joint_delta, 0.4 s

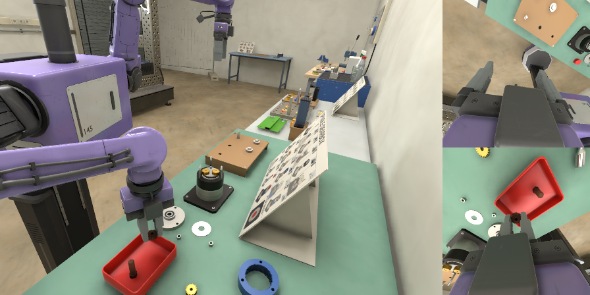R joints 117 66 58 134 66 92 -95, 371 -218 75, 0 1 -100, -75 -66 0, 20. L joints 170 -11 -44 94 48 -105 -11, 392 436 385, 0 0 -100, 0 -100 0, 94. Torso joints 740. Base. Camera 562 -557 488, -12 88 -46, 98 17 7

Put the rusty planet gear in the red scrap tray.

R511533477512478508462480 L500499500501500501500500 B500500500
